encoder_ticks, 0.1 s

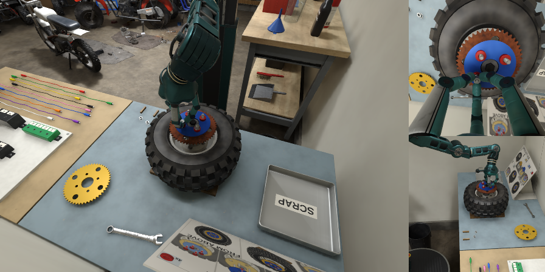R joints -9 55 32 -33 -111 -58, 597 30 221, 0 0 -100, 47 88 0, 12, tips 0 -13 153, 12 7 153, -13 8 152. Torso joints 835. Base. Camera 964 174 615, -63 -13 -77, -22 98 1
1940,2669,2416,1673,789,1393,12,0,-13,153,12,7,153,-13,8,152,835,0,0,2048

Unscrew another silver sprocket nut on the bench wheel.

1935,2648,2462,1651,796,1335,0,0,-9,151,7,4,150,-9,5,150,835,0,0,2048
